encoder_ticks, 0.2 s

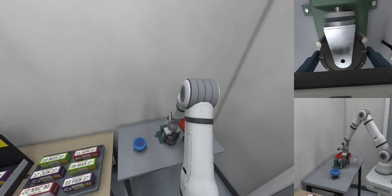R joints 7 29 121 1 30 -19, 501 -56 65, 0 1 -100, 19 -98 -1, 110. Torso joints 539. Camera 14 146 744, 86 -3 -52, -4 -100 0
2133,2380,3424,2054,2390,1833,110,539

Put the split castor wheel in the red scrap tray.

2132,2380,3424,2054,2390,1833,71,539
